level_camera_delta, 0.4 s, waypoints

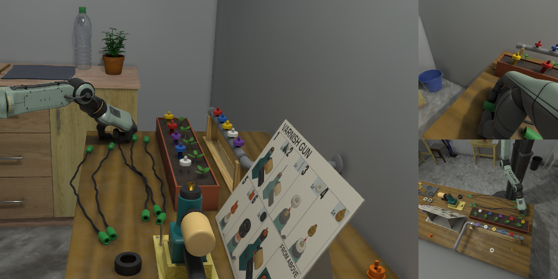R -277 566 1539, -13 90 42, 95 0 30, 15, tips 22 32 128, 23 81 130, 8 53 90, -13 48 80. Base. Camera 564, 2 33 94, 100 -7 0

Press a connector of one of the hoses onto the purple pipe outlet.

R501501495500500500501t499499500i499500500m500499500r500500500 B500500500
